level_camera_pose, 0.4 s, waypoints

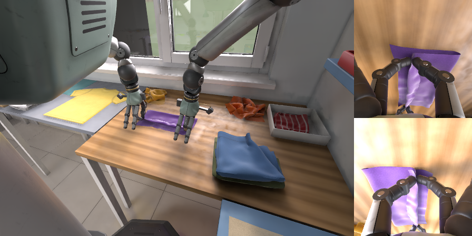R 27 458 577, -9 99 5, -34 2 -94, 0, tips 0 -3 141, 23 103 129, 0 13 144, -23 102 129. L -200 456 667, 10 99 -3, 36 -1 93, 0, tips 0 8 143, 23 -102 129, 0 -10 144, -23 -103 129. Base. Camera 482, -3 58 82, 100 5 0
R507614394491599505466502406000t500500500i500500500m500500500r500500500 L450614417510599497536499593000t500500500i500500500m500500500r500500500 B500500500

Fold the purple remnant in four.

R506614394t500511494m500488496 L449614417510599497536499593000t500496499i500501500m500504498
